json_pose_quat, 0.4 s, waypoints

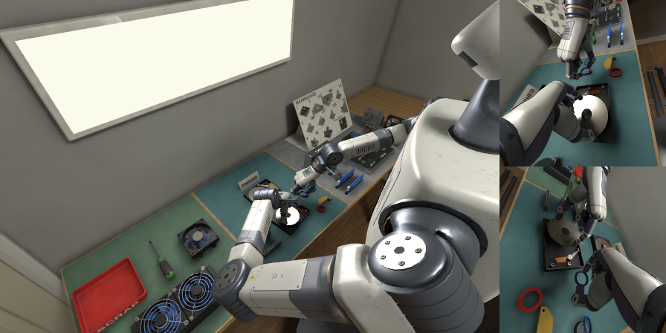R 397 -244 42, 1 1 -100, 70 71 1, 16, tips 17 25 107, 17 67 108, 6 45 63, -10 43 56, -22 42 51. L 403 -114 51, -23 -7 -97, -30 95 1, 49, tips 15 -4 125, 15 -90 125, 6 -45 63, -10 -43 56, -22 -42 51. Base. Camera 160 446 837, 45 -60 -66, -82 -57 -4
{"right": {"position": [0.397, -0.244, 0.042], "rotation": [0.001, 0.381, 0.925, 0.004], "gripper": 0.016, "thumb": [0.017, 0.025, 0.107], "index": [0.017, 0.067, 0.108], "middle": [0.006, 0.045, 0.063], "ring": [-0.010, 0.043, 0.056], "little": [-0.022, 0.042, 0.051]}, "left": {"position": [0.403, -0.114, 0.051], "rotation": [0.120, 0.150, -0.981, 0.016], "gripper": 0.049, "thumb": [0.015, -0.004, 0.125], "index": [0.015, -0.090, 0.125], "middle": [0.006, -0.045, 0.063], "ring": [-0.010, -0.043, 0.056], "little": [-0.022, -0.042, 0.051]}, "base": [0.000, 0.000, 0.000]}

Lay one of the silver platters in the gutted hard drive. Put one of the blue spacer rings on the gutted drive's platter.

{"right": {"gripper": 0.001, "thumb": [0.017, 0.036, 0.102], "index": [0.019, 0.054, 0.102], "ring": [-0.011, 0.043, 0.056], "little": [-0.022, 0.041, 0.051]}, "left": {"position": [0.402, -0.114, 0.038], "rotation": [0.116, 0.150, -0.982, 0.011], "gripper": 0.033, "thumb": [0.016, -0.025, 0.123], "index": [0.017, -0.067, 0.124], "middle": [0.006, -0.046, 0.062], "ring": [-0.010, -0.044, 0.055], "little": [-0.021, -0.042, 0.051]}}
